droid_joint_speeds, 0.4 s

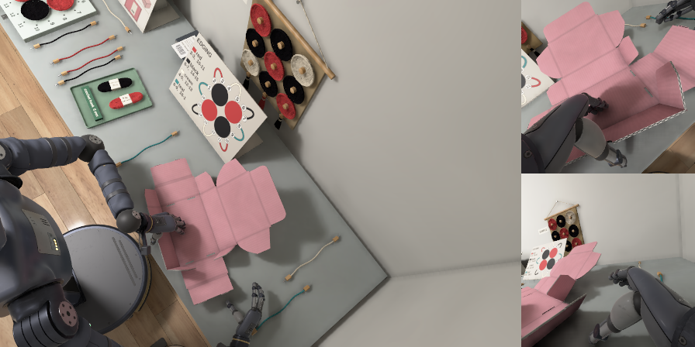R joints 12 38 9 55 120 -71 -49, 535 -405 840, 20 84 -50, 90 3 43, 96, tips 15 -12 123, 21 106 124, 4 106 125, -12 107 121, -27 101 104. L joints 43 11 -81 110 14 -88 85, 399 -97 826, -9 -19 -98, -99 10 7, 95, tips 15 8 124, 21 -101 126, 4 -102 125, -12 -102 122, -28 -101 104. Torso joints 703. Camera 382 -348 2169, 31 21 -93, 85 -49 17

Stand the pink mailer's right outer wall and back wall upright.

[0.03, 0.00, -0.01, -0.03, -0.01, -0.01, -0.01, 0.00, 0.000, 0.000, 0.000, 0.000, 0.000, 0.000, 0.000, 0.000, 0.000, 0.000, 0.000, 0.000, 0.000, 0.000, 0.000, -0.04, 0.01, -0.02, -0.08, -0.04, 0.09, 0.00, 0.01, 0.000, 0.000, 0.000, 0.000, 0.000, 0.000, 0.000, 0.000, 0.000, 0.000, 0.000, 0.000, 0.000, 0.000, 0.000, -0.001]
